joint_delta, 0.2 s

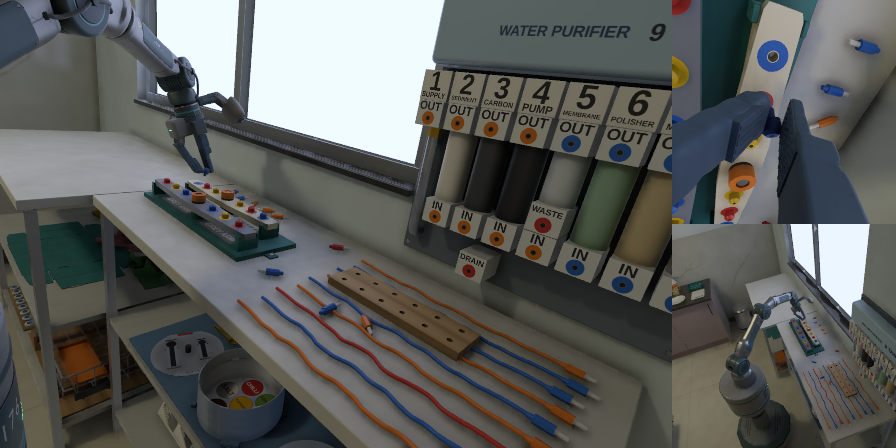R joints -56 53 57 -20 61 137, 515 585 942, 33 -3 -94, 90 30 31, 13. Torso joints 134. Base. Camera 292 -493 1197, 50 80 -33, 87 -48 15

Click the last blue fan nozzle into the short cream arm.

R473568397475562519495
